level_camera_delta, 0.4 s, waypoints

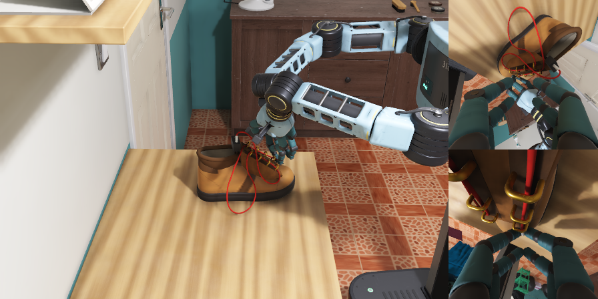R 167 791 1280, 24 97 -9, -35 18 92, 3, tips 18 -10 129, 19 9 129, -19 7 129, -19 -7 129. L 113 653 1155, -6 82 57, -79 -39 47, 30, tips 18 23 131, 19 -23 131, -19 -23 131, -19 23 131. Base. Camera 875, 0 51 86, 100 0 0

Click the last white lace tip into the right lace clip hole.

R515505505500500500497t500504498i500495498m500497499r500503499 L492494502514483491499t500500500i500500500m500500500r500500500 B500500500
